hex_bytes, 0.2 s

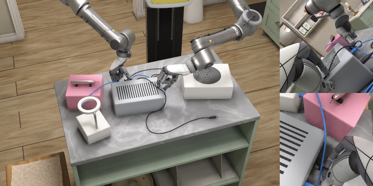R -105 1302 1428, 42 89 -19, -91 40 -13, 0, tips 18 40 122, 19 62 124, 7 49 67, -12 47 60. L 73 1247 1344, -46 85 -24, 87 48 4, 7, tips 16 -34 135, 16 -68 135, 7 -47 80, -11 -43 71. Base. Camera 1338, -2 69 72, 100 3 0

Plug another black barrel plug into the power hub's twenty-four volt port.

80F7F97F9800800800FFD800800800800800800800800800800800800800800800800800800EED800800800800800800800800800800800800800800800
